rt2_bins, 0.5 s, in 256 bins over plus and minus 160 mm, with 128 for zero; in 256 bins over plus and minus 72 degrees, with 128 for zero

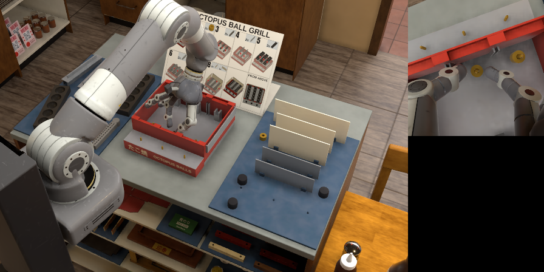R 537 94 927, -48 4 -88, 19 98 -6, 28, tips 0 -27 176, 30 123 158, 0 24 178, -30 125 157. Base. Camera -349 -769 2146, 53 45 -72, 63 -77 -1

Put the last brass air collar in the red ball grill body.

0 155 98 183 109 118 91 208 128 128 128 128 128 128 128 128 128 128 128 128 128 128 128
